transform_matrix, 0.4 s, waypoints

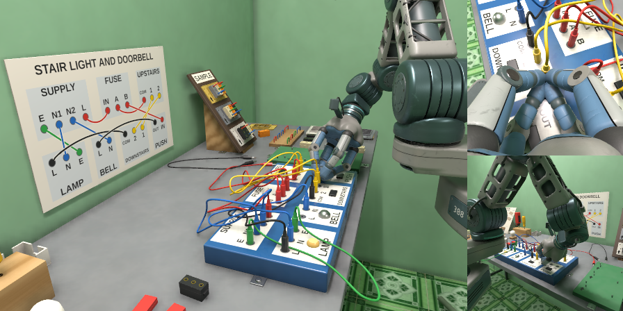R 310 -282 69, 62 44 -65, 4 -84 -54, 1, tips 0 -12 159, 13 0 159, 0 8 156, -8 0 157. Base. Camera 651 449 396, -16 -93 -33, -98 18 -5
matrix: 0.786 0.039 0.617 0.310 -0.307 -0.842 0.444 -0.282 0.537 -0.538 -0.650 0.069; gripper: 0.001; thumb: 0.000 -0.012 0.159; index: 0.013 0.000 0.159; middle: 0.000 0.008 0.156; ring: -0.008 0.000 0.157
base: 0.000 0.000 0.000

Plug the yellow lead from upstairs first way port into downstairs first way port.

matrix: 0.792 0.040 0.610 0.310 -0.298 -0.846 0.442 -0.283 0.534 -0.531 -0.658 0.065; gripper: 0.000; thumb: 0.000 0.008 0.144; index: -0.017 0.000 0.135; middle: 0.000 -0.016 0.136; ring: 0.017 0.000 0.135
base: 0.000 0.000 0.001
